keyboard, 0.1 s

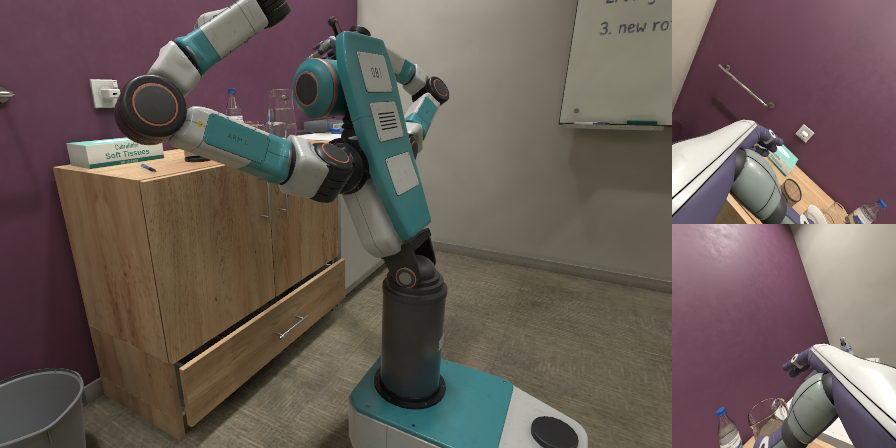R -79 -129 1519, -85 38 37, 23 -36 90, 89, tips 15 -5 122, 24 99 121, 6 100 123, -9 31 79, -18 32 71. L -272 -123 1032, -19 28 94, 98 -4 21, 93, tips 15 10 122, 21 -103 119, 4 -105 123, -13 -106 119, -28 -101 98. Camera 993, 0 31 95, 100 1 0

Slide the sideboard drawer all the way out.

R> d3 f20 w7 q2 l1 x19 thumb 0 4 0 index 0 -3 0 middle 0 -3 0
